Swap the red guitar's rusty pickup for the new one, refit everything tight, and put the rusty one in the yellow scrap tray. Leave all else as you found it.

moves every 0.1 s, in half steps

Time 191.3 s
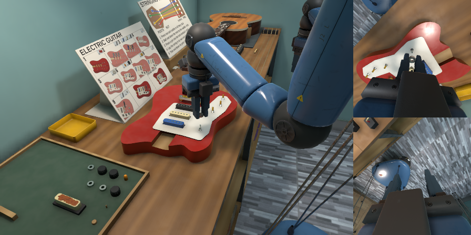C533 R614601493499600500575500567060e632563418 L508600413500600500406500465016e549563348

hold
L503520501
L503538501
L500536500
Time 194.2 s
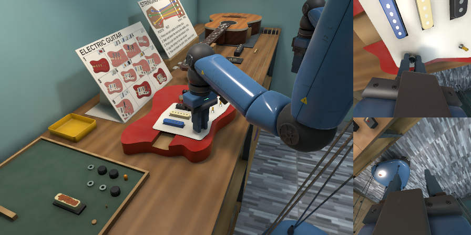C533 R614601493500600500574500567060e632563418 L508612414500600500586500551016e551563347

L500502500500610500500
L500502500500610500500
L500502500500610500500
L500502500500610500500
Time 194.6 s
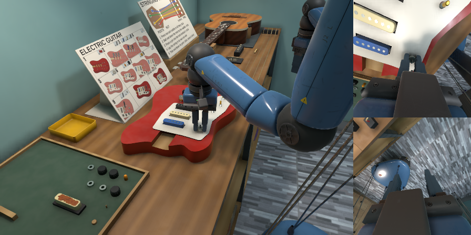C533 R614601493500600500574500567060e632563418 L508612414500600500598500481016e551563347

L500502500500610500500
L500502500500610500500
L500502500500610500500
L500502500500610500500
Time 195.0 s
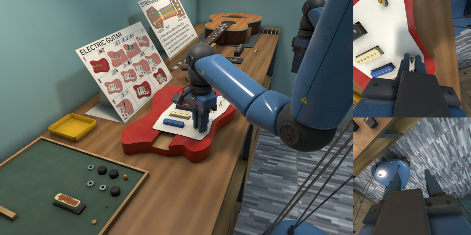C533 R614601493500600500574500567060e632563418 L508613413500600500542500409016e551563347

L500502500502610499500
L500502500502610499500
L500502500500610500500
L500502500501610502500
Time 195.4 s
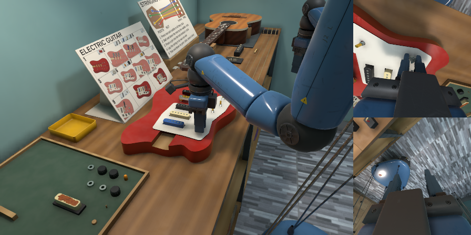C533 R614601493500600500574500567060e632563418 L508613413500600500461500408016e551563347

L500502500500604500515
L500502500500564500510
L500502500500522500500
hold
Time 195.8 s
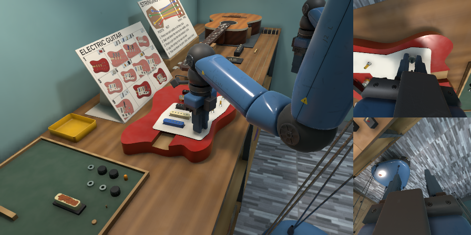C533 R614601493500600500574500567060e632563418 L508613413500600500429500430025e551563347

hold
hold
L500498500500492500500
L500498500500454500500
